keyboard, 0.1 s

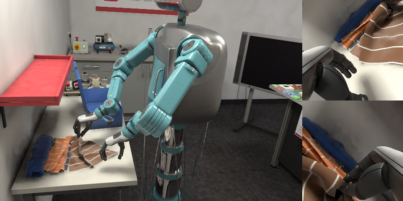R -333 694 1199, -37 93 -10, -89 -38 -25, 0, tips 15 36 125, 23 47 125, 4 48 125. L -133 700 1022, -5 100 -1, 98 5 18, 49, tips 15 -15 124, 21 -79 125, 4 -79 126. Base. Camera 768, 2 37 93, 100 -6 0

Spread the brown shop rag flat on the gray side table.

R> d5 f5 w2 i1 l2
